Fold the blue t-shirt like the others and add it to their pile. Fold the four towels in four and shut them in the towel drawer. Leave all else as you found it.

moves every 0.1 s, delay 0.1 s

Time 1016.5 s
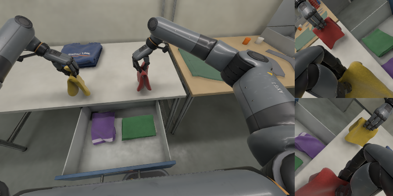C553 R491598375498600500402498481004t515529623i524549624m506550625r487549622e571551315 L399598365503600501400503492003t519460621i525438626m506441626r487449621e389557280 E495552

L500496499
hold
hold
hold
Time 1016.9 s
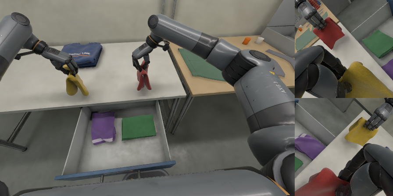C553 R491597375498600500402498481004t515529623i524549624m506550625r487549622e572551315 L399596364503600501400503492003t519459622i525438626m506441626r487449621e388557280 E495552

hold
hold
hold
hold
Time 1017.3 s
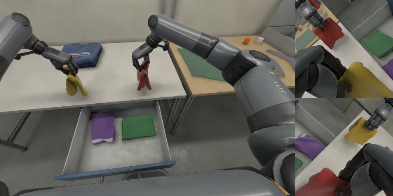C553 R491597375498600500402498481004t515529623i524549624m506550625r487549622e572551315 L399596364503600500400503492003t519460622i525438626m506441626r487449621e388557280 E495552

hold
B495500500
B484500500
B471500500
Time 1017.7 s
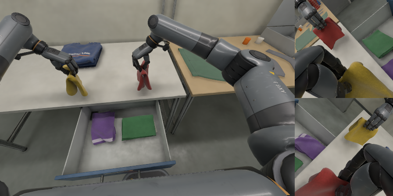C553 R491597375498600499402498481004t515529623i524549624m506550625r487549622e572551313 L399597364503600500400503492003t519460622i525438626m506441626r487449621e389557277 E495552

Lm500516492 B459500500
B450500500
B442500500
B439500500
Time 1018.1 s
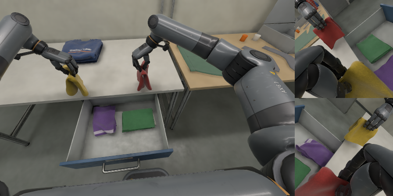C553 R491597374498600499402498481004t515529623i524549624m506550625r487549622e572551311 L399597364503600500400503492003t519460622i525438626m506441626r487449621e389557275 E495552

B438500500
B440500500
B446500500
B454500500
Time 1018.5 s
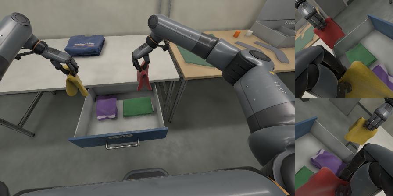C553 R491597375498600500402498481004t515529623i524549624m506550625r487549622e572551313 L399596364503600501400503492003t519460622i525438626m506441626r487449621e389557277 E495552

R500500501 B464500500
B476500499
B489500499
hold
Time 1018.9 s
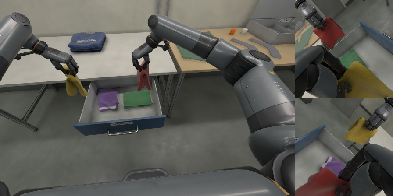C552 R491596375498600500402498481004t515529623i524549624m506550625r487549622e572551316 L399596365503600501400503492003t519460622i525438626m506441626r487449621e388557281 E495552

hold
hold
hold
hold
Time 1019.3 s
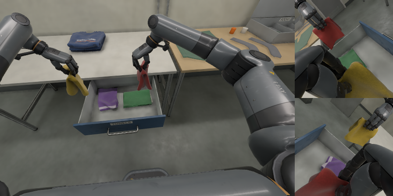C553 R491597375498600499402498481004t515529623i524549624m506550625r487549622e572551315 L399597364503600500400503492004t519460622i525438626m506441626r487449621e389557279 E495552

L500499500500499500500
L500501501
hold
hold
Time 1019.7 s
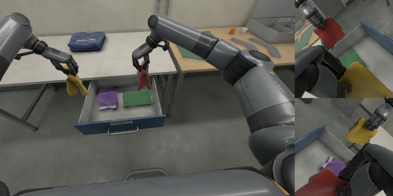C553 R491597375498600499402498481004t515529623i524549624m506550625r487549622e571551315 L399597364503600500400503491004t519460622i525438626m506441626r487449621e388557279 E495552

hold
hold
hold
hold
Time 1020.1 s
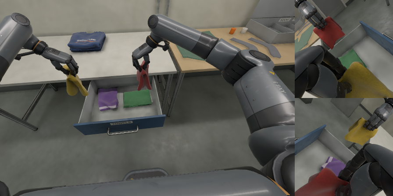C553 R491597375498600500402498481004t515529623i524549624m506550625r487549622e571551315 L399597364503600500400503491004t519460622i525438626m506441626r487449621e388557280 E495552

hold
hold
hold
hold
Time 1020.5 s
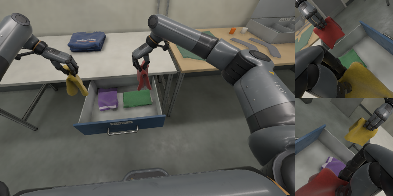C553 R491597375498600500402498481004t515529623i524549624m506550625r487549622e571551315 L399597364503600500400503491004t519460622i525438626m506441626r487449621e388557280 E495552

hold
hold
hold
hold
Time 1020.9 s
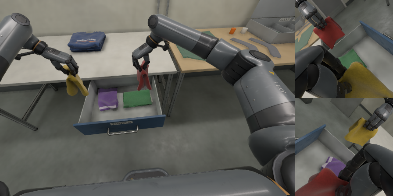C553 R491597375498600500402498481004t515529623i524549624m506550625r487549622e571551315 L399597364503600500400503491004t519460622i525438626m506441626r487449621e388557280 E495552

hold
hold
hold
hold
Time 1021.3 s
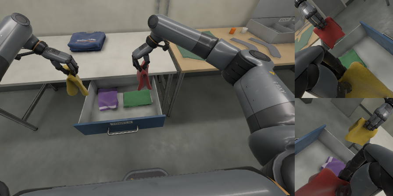C553 R491597375498600500402498481004t515529623i524549624m506550625r487549622e571551315 L399597364503600500400503491004t519460622i525438626m506441626r487449621e388557280 E495552

hold
hold
hold
R500500498500502499500 L502500498500498501500
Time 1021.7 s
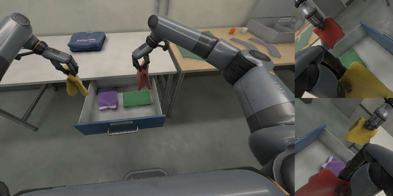C553 R491597375498600500402498481004t515529623i524549624m506550625r487549622e571551315 L399597364503600500400503491004t519460622i525438626m506441626r487449621e388557280 E495552

R500500496500505499500 L503500496499495501500
R501500493500507499500 L504500494499493501500
R501500491500509498500 L506501492499491502500
R501500490499511497500 L508501490499489503500
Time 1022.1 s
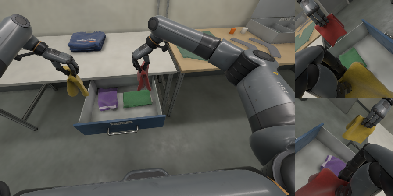C553 R491597373500600499401500489004t515529623i524549624m506550625r487549622e576550314 L401597363501600499401501483004t519460622i525438626m506441626r487449621e385558274 E495552

R501500490499513497500 L509501490499488503500
R501501489499513497500 L509501489499488502500
R501501489499513497500t508544479 L509502489499488502500
R501501489500513497500 L509502490498488503500i498529487
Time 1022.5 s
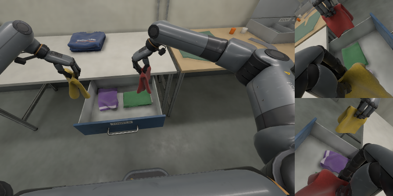C553 R492598368505600498400505508004t514529623i524549624m506550625r487550622e582548312 L404597358496600497406496466004t518460622i525439626m506441626r487449621e379557265 E495552

R501501489500512497500e510491496 L509502490498488503500
R501501489499512497500e508489496 L509502489499488502500
R501501489499513497500 L509501489499488502500m500516492
R501501488499513497500 L509502489498488503500t505465480
